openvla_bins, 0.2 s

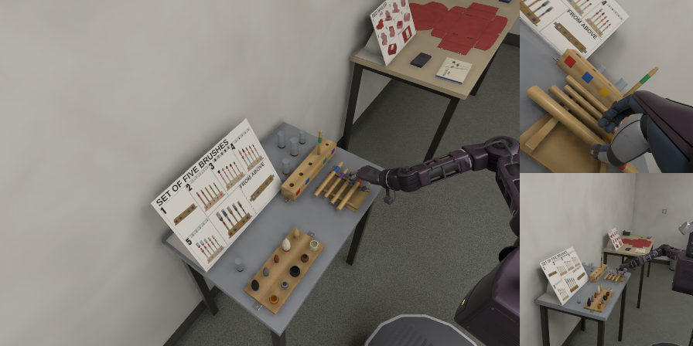R 341 45 1247, -21 44 87, -76 -63 14, 23, tips 12 21 105, 20 57 105, 5 57 105, -9 34 55, -18 33 50. Base. Camera 1058, -7 -63 -77

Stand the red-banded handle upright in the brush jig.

126 131 135 128 128 128 74 128 128 128 128 128 128 128 128 128 128 128 128 128 128 128 128 128 128
